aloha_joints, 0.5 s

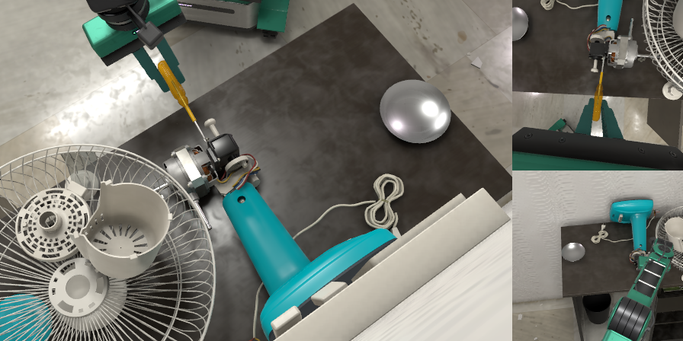R joints -5 44 12 71 -6 61 -19, 978 152 89, 2 21 -98, 62 -77 -15, 17. Camera 1404 371 901, -34 -6 -94, -17 98 0
[-0.084, 0.766, 0.211, 1.241, -0.106, 1.059, -0.338, 0.13]

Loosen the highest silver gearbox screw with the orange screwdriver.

[-0.636, 0.676, -0.217, 1.521, 0.379, 0.629, -0.595, 0.00]
